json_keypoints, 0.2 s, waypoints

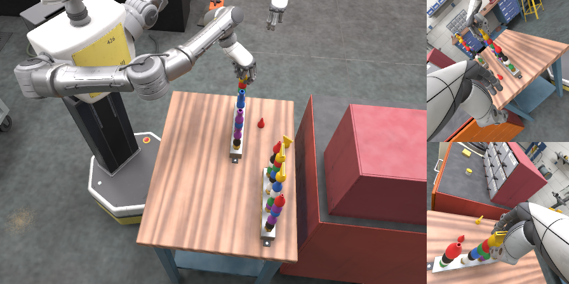R 524 296 300, 0 -1 -100, 100 0 0, 21, tips 16 33 134, 27 71 135, 6 70 134, -11 46 60. L 437 638 298, 0 0 -100, -37 93 0, 42, tips 14 -21 134, 26 -80 135, 6 -80 135, -11 -43 71. Base. Camera 987 -465 1196, -34 43 -83, 78 62 0
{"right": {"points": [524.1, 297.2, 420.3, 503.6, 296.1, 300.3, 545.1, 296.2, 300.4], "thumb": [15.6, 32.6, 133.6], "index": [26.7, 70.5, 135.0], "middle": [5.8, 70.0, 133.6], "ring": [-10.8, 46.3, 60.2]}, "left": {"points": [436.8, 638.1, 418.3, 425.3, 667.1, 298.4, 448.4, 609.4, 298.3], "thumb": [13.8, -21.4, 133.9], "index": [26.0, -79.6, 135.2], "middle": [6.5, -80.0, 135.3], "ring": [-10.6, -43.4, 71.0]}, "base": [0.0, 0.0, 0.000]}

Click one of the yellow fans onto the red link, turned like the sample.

{"right": {"points": [525.3, 297.3, 406.6, 511.9, 295.7, 286.7, 537.6, 295.7, 286.6], "thumb": [19.6, 66.3, 119.7], "index": [23.5, 53.0, 129.2], "middle": [5.7, 55.3, 127.9], "ring": [-10.8, 46.3, 60.0]}, "left": {"points": [437.5, 638.8, 417.5, 426.0, 667.6, 297.5, 449.0, 610.0, 297.5], "thumb": [14.0, -20.8, 133.9], "ring": [-10.6, -43.2, 71.1]}, "base": [0.1, -0.2, 0.000]}
